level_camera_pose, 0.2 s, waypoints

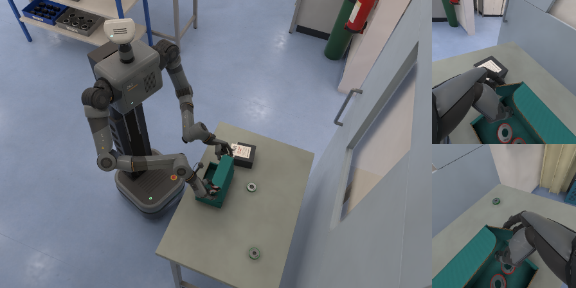R 63 1547 763, 67 66 34, 14 33 -93, 26, tips 16 20 123, 27 83 123, 6 43 74, -13 40 66. L 126 1545 943, 31 66 -69, -70 -34 -63, 27, tips 16 -20 123, 27 -83 123, 6 -44 74, -13 -40 66. Base. Camera 1712, 4 83 56, 100 -5 0
R516887441567566534514533407026t500500500i500500500m500500500r500500500 L531886486531566431430466437027t500500500i500500500m500500500r500500500 B500500500

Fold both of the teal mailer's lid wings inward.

R515887443562568539524531408025t500499500i500496501m500500501r500500501 L530886484524567430424469444026i500504501m500500501r500500501
